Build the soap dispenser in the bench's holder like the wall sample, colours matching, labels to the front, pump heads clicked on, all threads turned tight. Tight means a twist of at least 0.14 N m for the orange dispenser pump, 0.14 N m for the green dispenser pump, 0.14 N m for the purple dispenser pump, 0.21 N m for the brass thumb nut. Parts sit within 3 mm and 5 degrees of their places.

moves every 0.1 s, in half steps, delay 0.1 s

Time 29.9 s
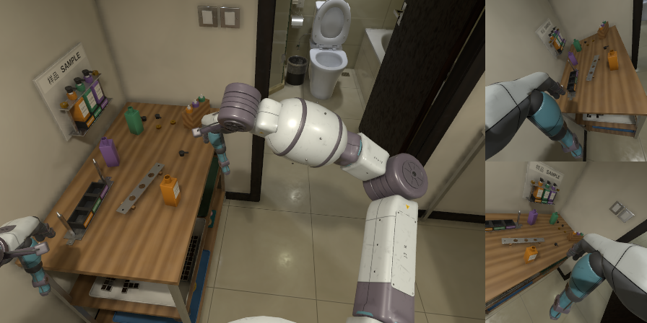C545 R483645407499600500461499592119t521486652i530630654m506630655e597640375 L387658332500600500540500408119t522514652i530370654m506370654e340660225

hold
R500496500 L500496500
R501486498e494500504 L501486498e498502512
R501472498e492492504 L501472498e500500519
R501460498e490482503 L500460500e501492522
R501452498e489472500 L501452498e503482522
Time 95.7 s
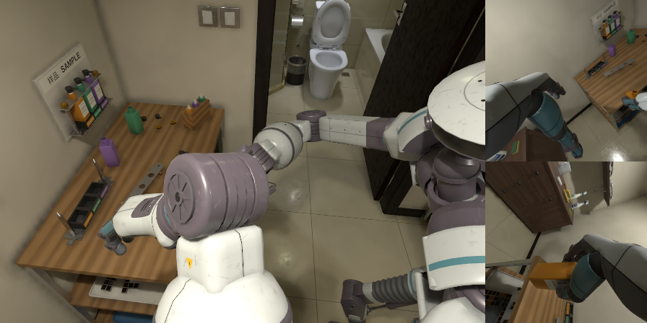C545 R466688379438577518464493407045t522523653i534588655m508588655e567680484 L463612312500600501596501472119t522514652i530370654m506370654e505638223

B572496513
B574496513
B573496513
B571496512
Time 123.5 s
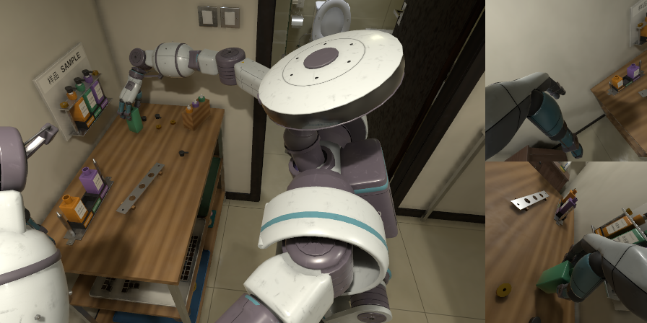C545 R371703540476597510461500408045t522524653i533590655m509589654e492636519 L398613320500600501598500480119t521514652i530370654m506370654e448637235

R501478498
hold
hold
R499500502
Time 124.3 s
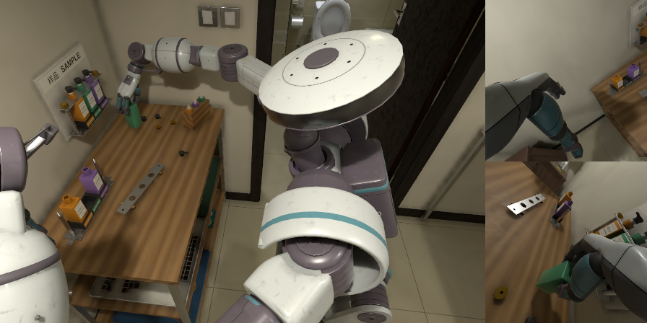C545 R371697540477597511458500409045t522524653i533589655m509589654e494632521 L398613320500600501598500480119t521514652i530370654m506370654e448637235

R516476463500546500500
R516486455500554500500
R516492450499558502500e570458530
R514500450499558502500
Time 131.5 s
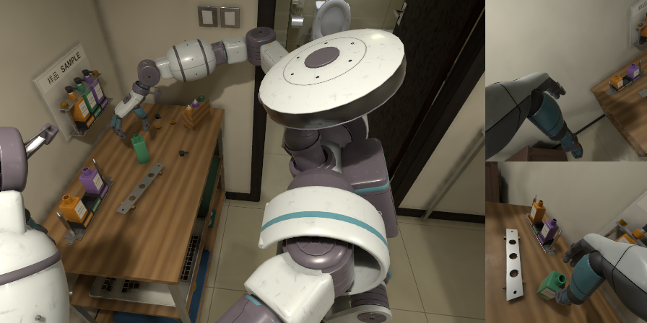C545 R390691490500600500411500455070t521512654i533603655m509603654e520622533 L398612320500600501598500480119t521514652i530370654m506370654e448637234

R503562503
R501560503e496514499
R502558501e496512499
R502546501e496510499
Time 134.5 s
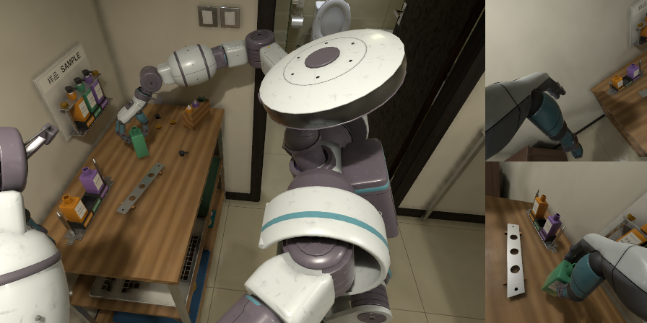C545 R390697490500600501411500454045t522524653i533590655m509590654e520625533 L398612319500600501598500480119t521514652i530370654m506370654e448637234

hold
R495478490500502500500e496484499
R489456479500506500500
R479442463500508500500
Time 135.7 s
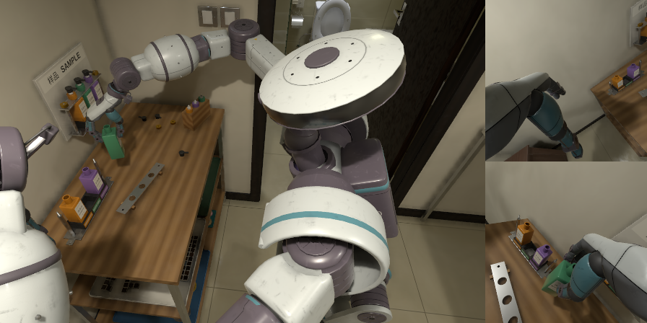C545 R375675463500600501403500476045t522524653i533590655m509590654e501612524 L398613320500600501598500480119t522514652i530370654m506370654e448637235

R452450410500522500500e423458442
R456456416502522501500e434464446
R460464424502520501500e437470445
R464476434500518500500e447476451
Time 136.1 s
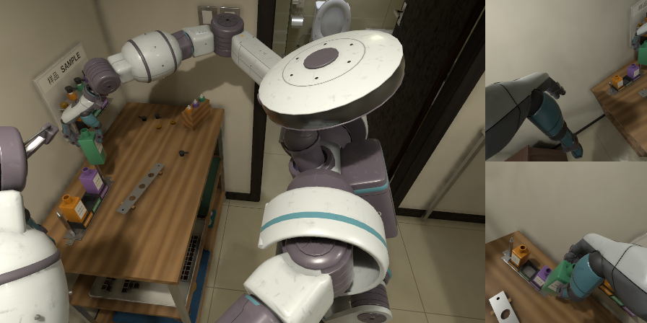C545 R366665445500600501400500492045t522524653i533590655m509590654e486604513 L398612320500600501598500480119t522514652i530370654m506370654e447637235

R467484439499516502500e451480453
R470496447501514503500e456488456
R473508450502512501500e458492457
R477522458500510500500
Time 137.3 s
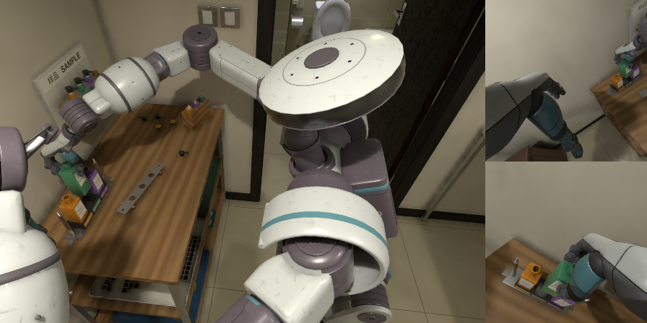C545 R354684424500600501401500512045t522524653i533590655m509590654e466609496 L398612320500600501598500480119t521514652i530370654m506370654e448637235

R500544500
R500520500
hold
hold
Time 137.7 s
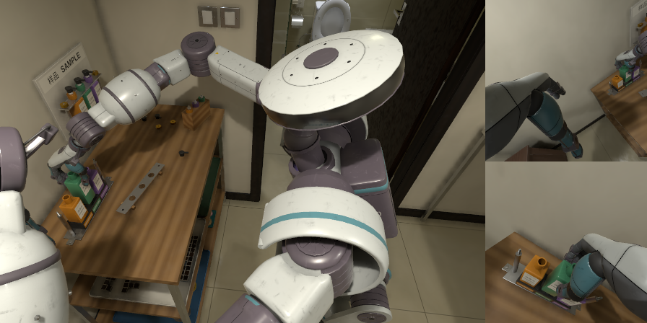C545 R354695424500600501401500512045t522524654i533590655m509590654e465614496 L398613320500600501598500480119t521514652i530370654m506370654e447637235

hold
hold
R498514499500498500500
R496528499498498499500
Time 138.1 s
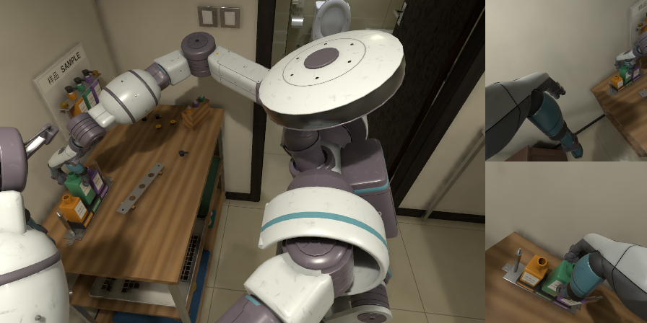C545 R354695424500600501401500512045t522524654i533590655m509590654e465614496 L398613320500600501598500480119t521514652i530370654m506370654e448637235

R498544499
R497546501
R502544501e495518496
R500532500
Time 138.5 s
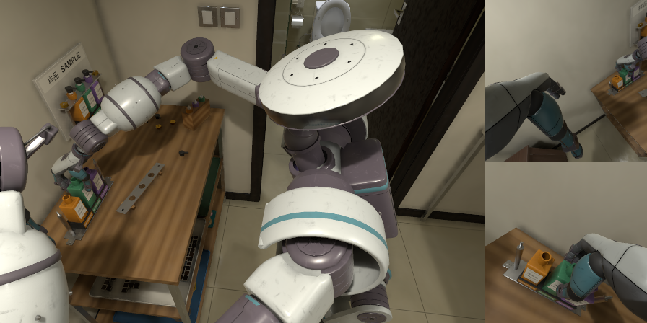C545 R354703424500600500401501511045t522524654i533590655m509590654e464618495 L398613320500600501598500480119t521514652i530370654m506370654e448637235

R501516498
hold
hold
hold
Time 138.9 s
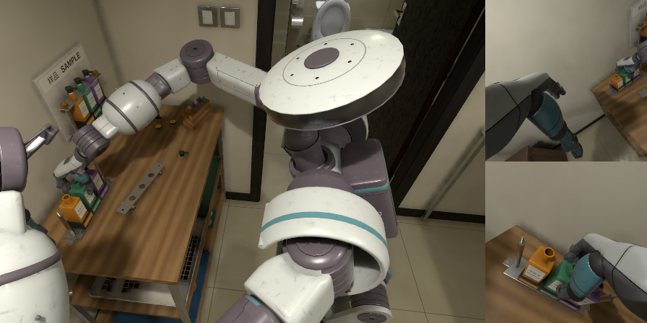C545 R354706424500600500401500511045t522524654i533590655m509590654e464620495 L398612320500600501598500480119t521514652i530370654m506370654e448637235

Rt501511498i500494499m500495499
Rt500504500i500498500m500498500
Rt500499500i500501500m500501500
hold
Ri500501500m500501500
Rt500499500i500501500m500501500
Rt500497500i500503500m500503500
Rt500494500i500507500m500507500
Rt500493500i500508500m500508500
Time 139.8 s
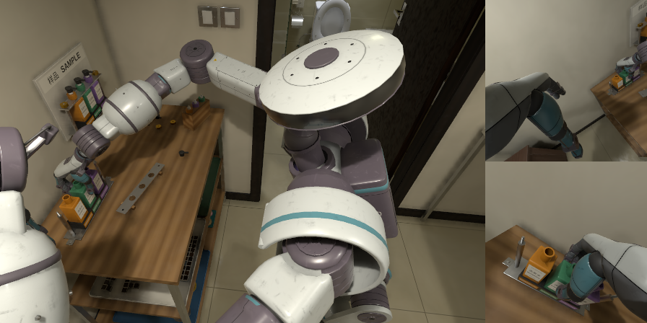C545 R354706424500600500401500511050t522521654i534592655m509592655e464620495 L398613320500600501598500480119t521514652i530370654m506370654e448637235

Rt500496500
hold
hold
R500494500t499500500
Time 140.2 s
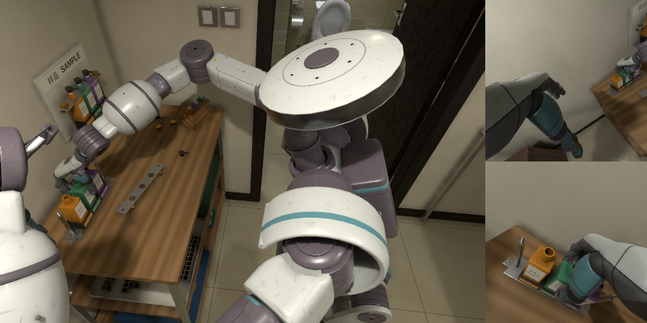C545 R354706424500600500401500511064t522516654i534600655m509600655e464620495 L398612320500600501598500480119t522514652i530370654m506370654e448637235

R500470500
R499440502
R500414500e509456505
R502404501e509446503
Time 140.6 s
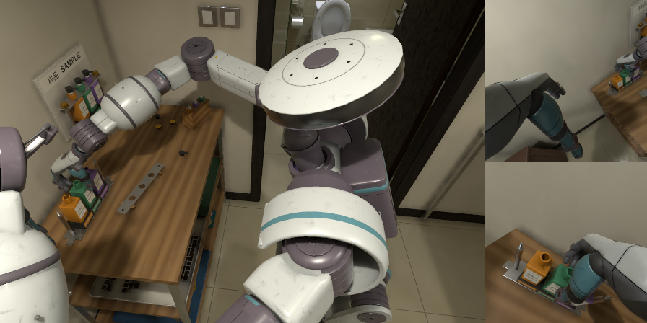C545 R354699424500600500401500511064t521515654i534600655m509600655e465618495 L398613320500600501598500480119t521514652i530370654m506370654e448637235

R508414503e512454507
R514432507500502500500e517466512
R528454517500504500500e524474522
R541470523500508500500e533478531
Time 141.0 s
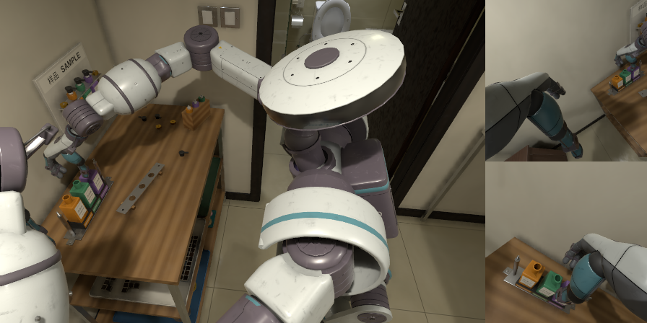C545 R356683424500600500401500512064t521515654i534600655m509600655e468609497 L398612319500600501598500480119t521514652i530370654m506370654e448637235

R557488531500510500500
R569506533500512500500
R579526541502512501500
R584538545502514501500e553514549
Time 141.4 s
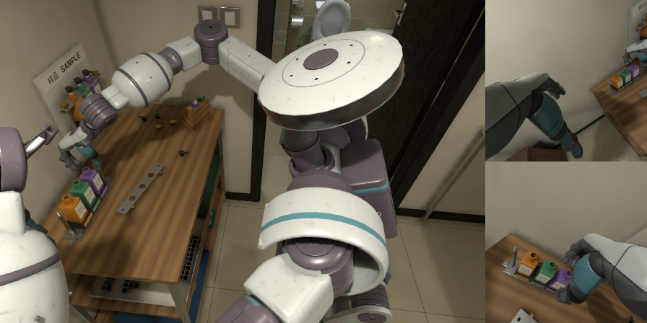C545 R368681431499600500402499519064t521515654i534600655m509600655e475606505 L398613320500600501598500480119t521514652i530370654m506370654e447638235

R589552547502514501500e558514551
R588558545502514501500
R583564541502514501500
R572566537500512500500
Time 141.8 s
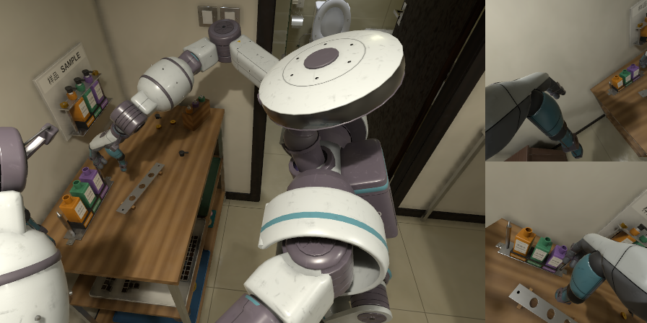C545 R385692440497600501404497528064t521515654i534600655m509600655e487610515 L398612320500600501598500480119t521514652i530370654m506370654e447638235

R561570533500510500500e537532528
R552574527500508500500e529528521
R538574518501506498500
R524568511501504498500
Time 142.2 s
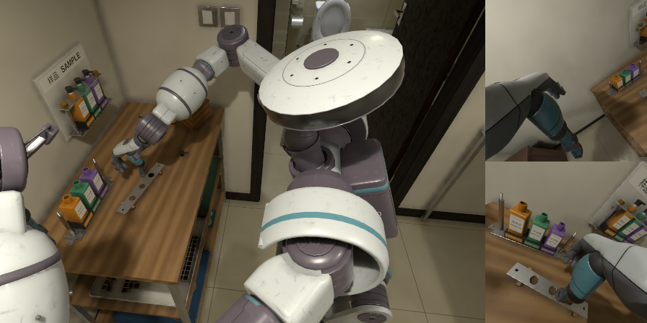C545 R397706446496600501406496535064t521515654i534600655m509600655e494617521 L398612320500600501598500480119t521514652i530370654m506370654e447638235

R513560505
R506548502500502500500
R500526500
R500512500
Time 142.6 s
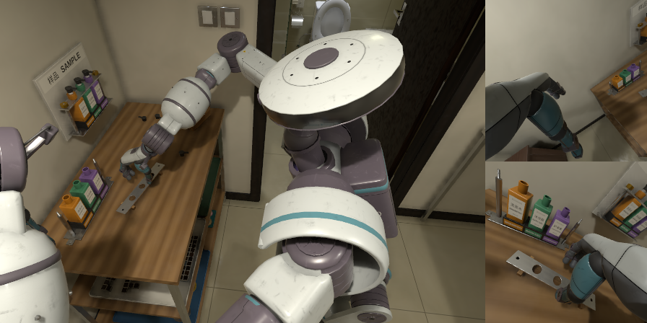C545 R399717447497600502407497536064t521515654i534600655m509600655e495623522 L398613320500600501598500480119t521514652i530370654m506370654e448637235

hold
hold
hold
R500524500t500503500i500497500m500497500e493506495
R500548500i500498500m500498500e489518494
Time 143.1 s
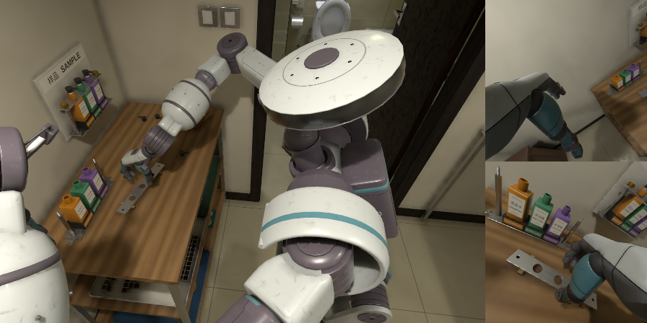C545 R399717447497600502407496536064t521516654i534600655m509600655e495624522 L398612320500600501598500480119t522514652i530370654m506370654e448637235

R501560498500498500500t500501500e489526494
R500552500t500501500i500499500m500499500e491526495
R500530500t500506499i500497499m500496499
Rt500501500i500499500m500499500
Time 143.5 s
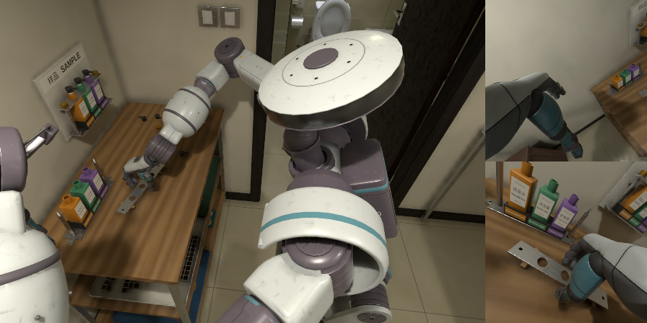C545 R399728447497600502407496536059t521518654i534598655m509598655e493628520 L398613320500600501598500480119t522514652i530370654m506370654e447638235

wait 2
Rt500498500
R499498502t500503500i500496500m500496500
R499494502t500504500i500495500m500495500
R497492501t500505500i500495500m500495500
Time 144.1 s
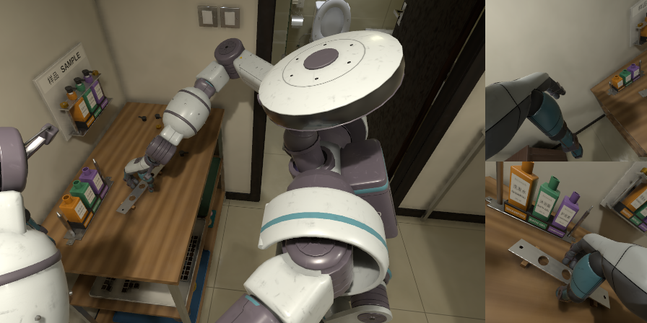C545 R399728447497600501407497536056t521520653i534596655m509596655e492629520 L398613320500600501598500480119t521514652i530370654m506370654e447638235

R498494499t500505500i500494500m500495500
Rt500504500i500494500m500495500
Rt500504500i500494500m500495500
Rt500505500i500494500m500495500
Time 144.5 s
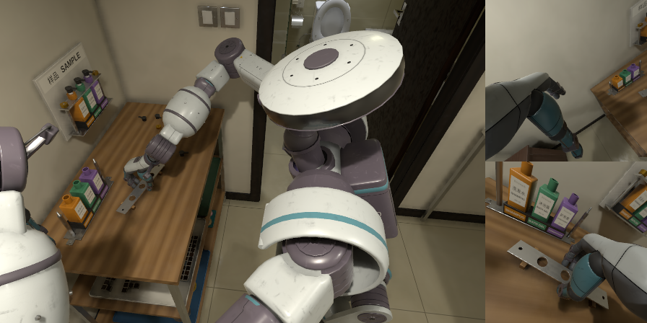C545 R399727447497600502407496536043t521526654i534589655m509589655e493629520 L398612320500600501598500480119t521514652i530370654m506370654e447638235

Rt500500499i500499500m500495500
Rt500504499i500498499m500498499
Rt501512497i499495498m500496498
Rt501519496i499492498m500494497
Rt501519496i499492498m500493497
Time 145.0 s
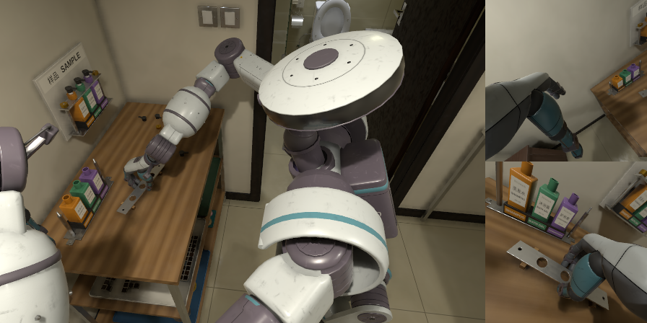C545 R399727447497600502407496536037t521528653i534586654m509586654e493629520 L398613320500600501598500480119t521514652i530370654m506370654e447638235

R500488500i499491498
R500468500m499492498
R496452499
R495446496501500503500e504472501
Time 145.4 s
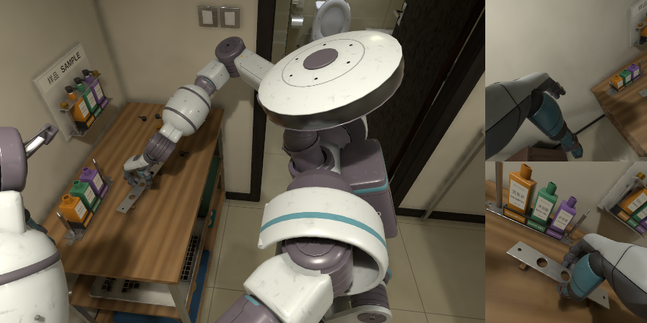C545 R399724447497600502407496536037t521528653i534586654m509586654e493628521 L398613320500600501598500480119t521514652i530370654m506370654e447638235

R495456496e502476501
R497476497e500484500
R498496499
hold
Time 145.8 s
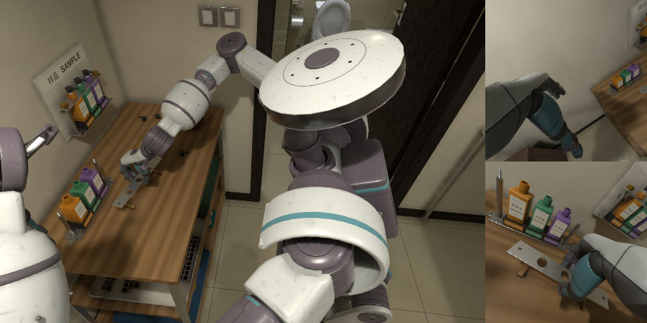C545 R398717447496600502407495536037t521528653i534586654m509586654e494623521 L398613319500600501598500480119t522514652i530370654m506370654e448638235

hold
R491476495500498500500
R481454489501496503500
R468436482501494504500e490470492
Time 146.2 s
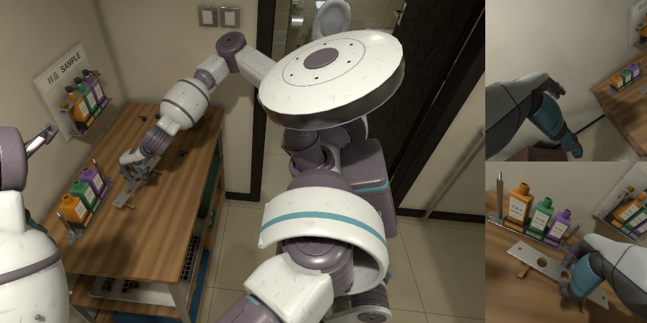C545 R397714446495600502406495535037t521528653i534586654m509586654e494623521 L398613320500600501598500480119t522514652i530370654m506370654e447638235

R463440478502494505500e481468487
R454440475502492505500e476468483
R451446472502490505500e473476480
R439440467501490509500e470474476
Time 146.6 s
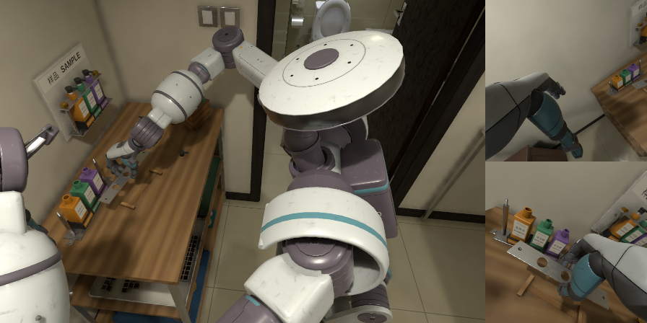C545 R389702442492600503405491530037t521528653i534586654m509586654e490617518 L398613319500600501598500480119t522514652i530370654m506370654e447638235

R433444463503488510500e462476469
R424444458502486511500e457482465
R419442454502486511500e458478463
R423450455502486511500e457484461
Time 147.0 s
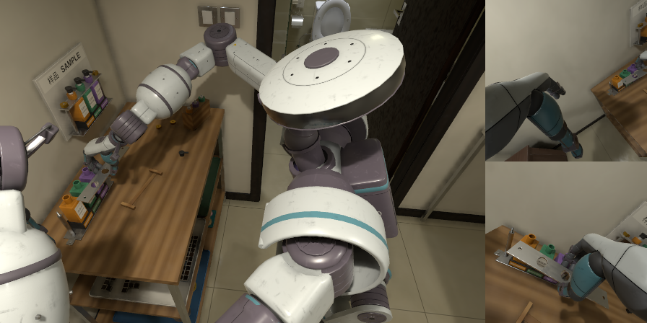C545 R375691434485599504404485522037t521528653i534586654m509586654e483612513 L398612320500600501598500480119t521514652i530370654m506370654e448637235

R424450458502488513500e460484462
R436470464502488511500
R447482470501490509500
R463508480500494506500
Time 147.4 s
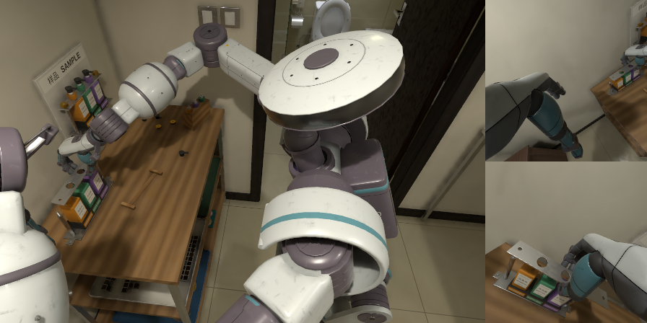C545 R359682425478597504403477512037t521528653i534586654m509586654e473610504 L398612319500600501598500480119t521514652i530370654m506370654e447638235

R475528487501496504500
R489540496e488522491
R496534499499498502500e496516499
R500520500
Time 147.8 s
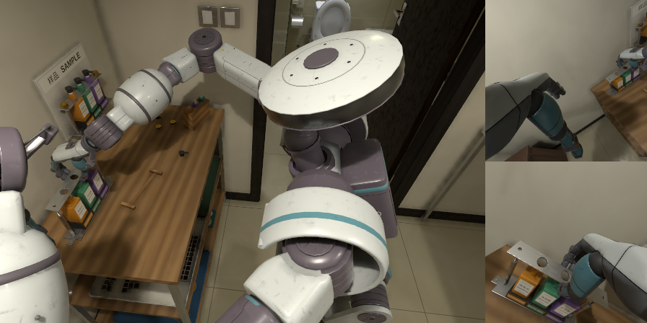C545 R355688424476597504404476510037t521528653i534586654m509586654e471613502 L398613320500600501598500480119t521514652i530370654m506370654e447638235

hold
R502500501
hold
hold
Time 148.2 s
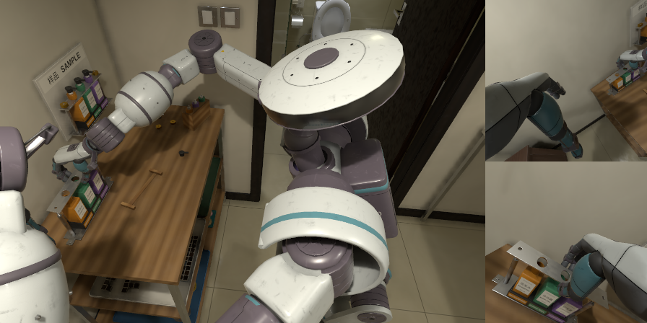C545 R355689424476597503404475510037t521528653i534586654m509586654e471614502 L398612320500600501598500480119t521514652i530370654m506370654e447637235

R501506498499502502500
R501512498499504502500
R501518498
R500514500
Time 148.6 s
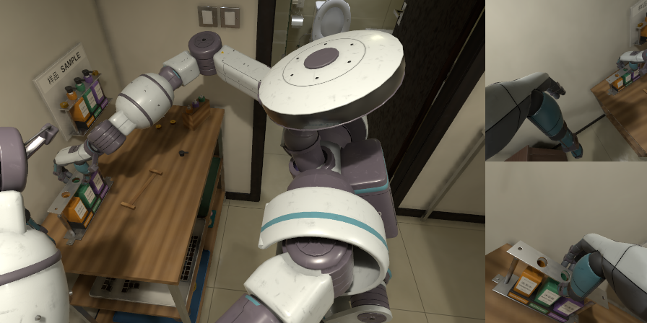C545 R356691423475597503404475512037t521528653i534586654m509586654e471615502 L398613320500600501598500480119t522514652i530370654m506370654e448638235

R500510500
R497504501
R494500500
R491500501499500496500
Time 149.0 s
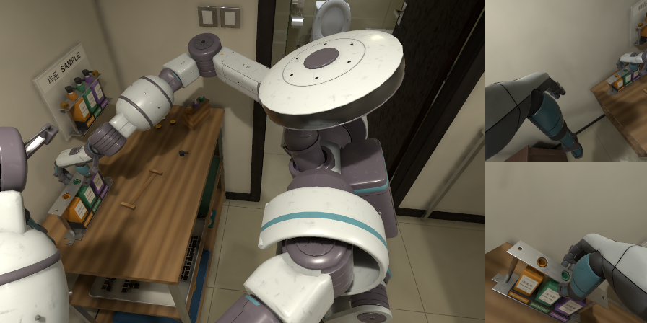C545 R355693424475597503404475512037t521528653i534586654m509586654e470617501 L398613320500600501598500480119t522514652i530370654m506370654e447638235

R491502501498500487500t503517496m500492497
R491502501499500480500e484476479
R494502500497500478500
R496500499497500478500
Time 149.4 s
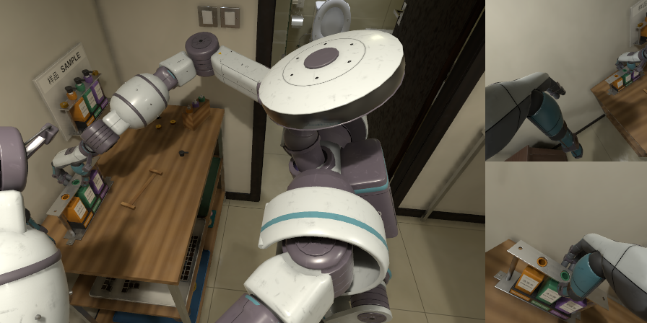C545 R354694424484599502402484512037t522528653i534586654m509585654e468615499 L398612320500600501598500480119t522514652i530370654m506370654e448637235

R500500500498500482500
R502500501500500489500
R501500503
hold
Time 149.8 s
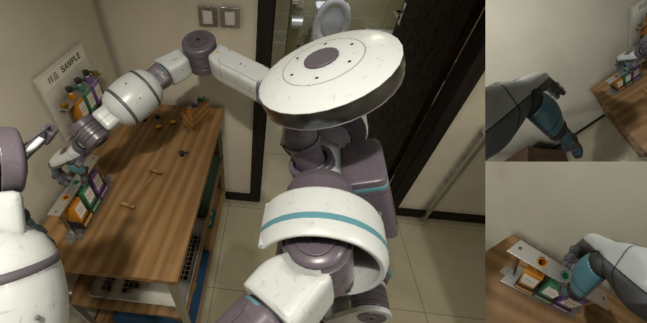C545 R354694424495600501401495512037t522528653i534586654m509585654e466613496 L398613320500600501598500480119t521514652i530370654m506370654e448637235

R497500501
R498502499t501517496
R498504499
R500506500
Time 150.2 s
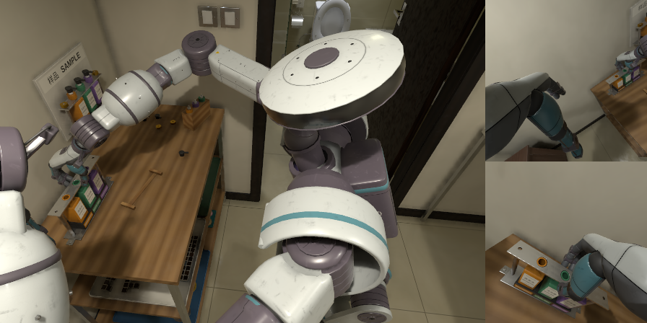C545 R354695424495600501401495512037t522528653i534586654m509585654e466613496 L398613320500600501598500480119t522514652i530370654m506370654e448637235

hold
hold
hold
R500508500498500495500t501513498i499493499m500494498
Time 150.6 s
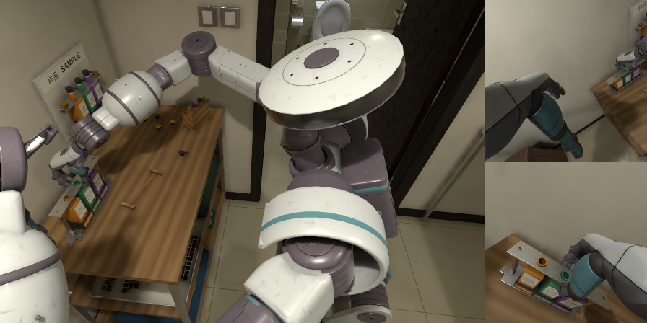C545 R354695424495600501401495512037t522528653i534585654m509585654e466613496 L398613320500600501598500480119t521514652i530370654m506370654e448637235

R498514499496498492500t500504500i500498500m500498500
Rt500499500i500501500m500501500
hold
Ri500501500m500501500
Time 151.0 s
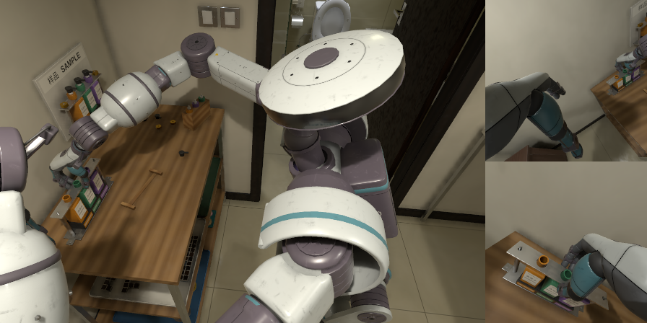C545 R354698424498600500401498511040t522526653i534587655m509587654e465614495 L398613320500600501598500480119t521514652i530370654m506370654e448637235

R502494501t500499500i500501500m500501500
R501474503t500497500i500504500m500505500e504480501
R499450502t500494500i500507500m500507500e508466503
R500436506t500496500
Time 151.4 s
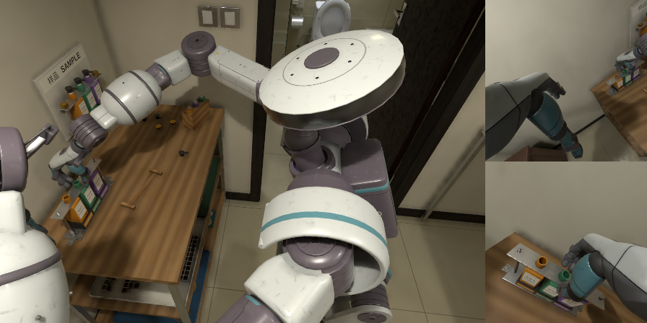C545 R354694424498600500401498511044t522525653i534589655m509590654e466613496 L398613320500600501598500480119t521514652i530370654m506370654e448637235

R507444515501498498500
R514456537501496498500
R519468558500494500500
R525486584498490499500e558494557
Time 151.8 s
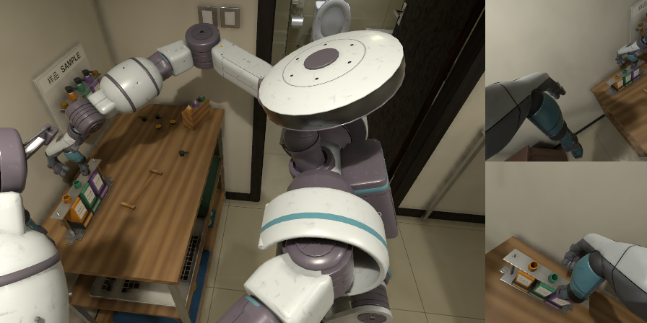C545 R356684428498600500400498509051t522522653i534594655m509594654e469608498 L398613319500600501598500480119t521514652i530370654m506370654e447638235

R532500601498488499500e565500562
R536512611498488499500e575510568
R538518614500488500500e573518563
R538520614501486498500e574522559
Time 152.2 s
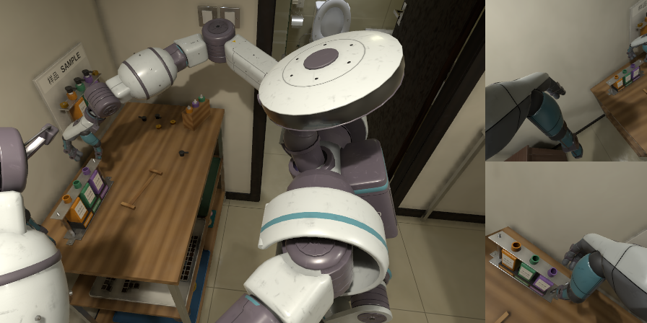C545 R362684448498600499400498501051t522522653i534594655m509594654e481608511 L398613320500600501598500480119t521514652i530370654m506370654e447638235

R538520612501486498500e573518552
R538520614499486497500e573520550 Le500500500
R538518614500488500500e573520546
R539526614501488498500e569526540 Le494508504
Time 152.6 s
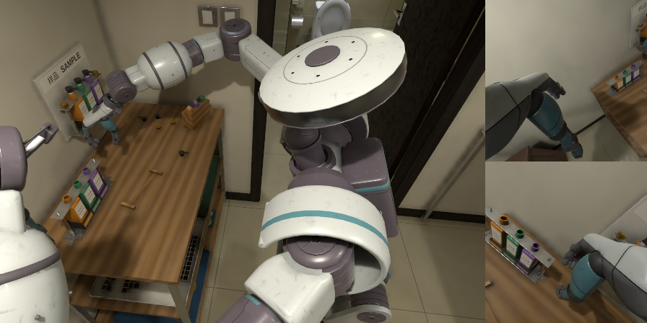C545 R369687471499600500400499491051t522522653i534594655m509594654e496611521 L398612320500600501598501480119t521514652i530370654m506370654e448637234

R536516613500488500500e568520535
R533512614498486499500e562514529
R540526612499486497500
R538522612501486498500
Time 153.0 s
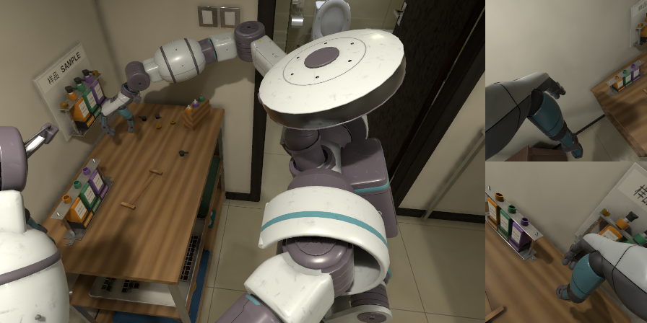C545 R378692496499600499402499481051t522522653i534594655m509594654e512617530 L398613319500600501598500480119t521514652i530370654m506370654e448638235

R536518613500488500500
R538520614500488500500e545520516
R539522614500486500500e536518513
R538522612502486501500
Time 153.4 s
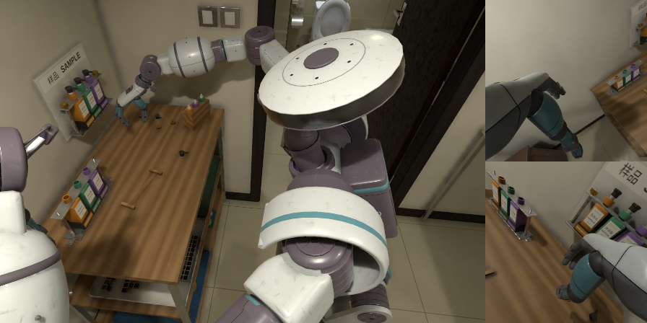C545 R385696516499600499403499474051t522522653i534594655m509594654e519621533 L398613320500600501598500480119t522514652i530370654m506370654e447638235

R535526608501488498500
R532532599501488498500
R526536586501490498500
R523544572502492501500e500518500
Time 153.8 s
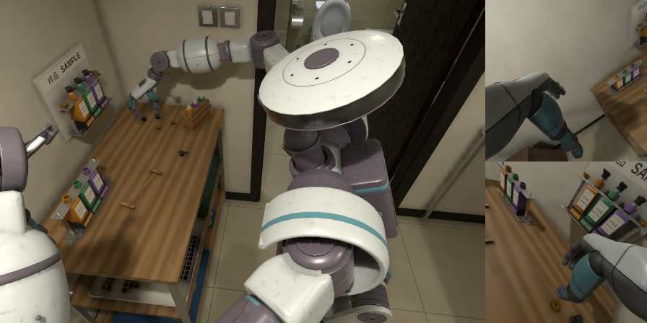C545 R392701537500600499406500465051t522522653i534594655m509594654e524626535 L398612320500600501598500480119t522514652i530370654m506370654e447638235

R517548557502494501500
R515556542501494498500
R509560527
R505558515
